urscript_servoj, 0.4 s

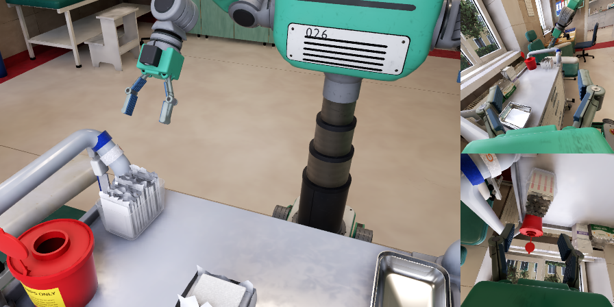R joints 148 37 27 120 76 40 -97, 555 -303 1071, 63 -2 -78, 5 100 2, 76. L joints 123 97 60 136 -21 -25 106, 391 270 1157, 45 -89 -7, -89 -44 -7, 116. Torso joints 317. Base. Camera 1132 122 1443, -77 -32 -55, -39 92 0
servoj([2.5906, 0.6524, 0.4768, 2.0995, 1.3319, 0.6990, -1.6860]) # right
rq_move(88) # right
servoj([2.1471, 1.6915, 1.0520, 2.3734, -0.3618, -0.4337, 1.8554]) # left
rq_move(0) # left
set_torso([0.317])
set_base([0.000, 0.000, 0.0000])

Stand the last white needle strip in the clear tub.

servoj([2.6975, 0.6837, 0.4635, 2.2097, 1.3660, 0.7447, -1.6750]) # right
servoj([2.1467, 1.6893, 1.0516, 2.3714, -0.3619, -0.4329, 1.8559]) # left
set_base([0.000, 0.000, -0.0003])
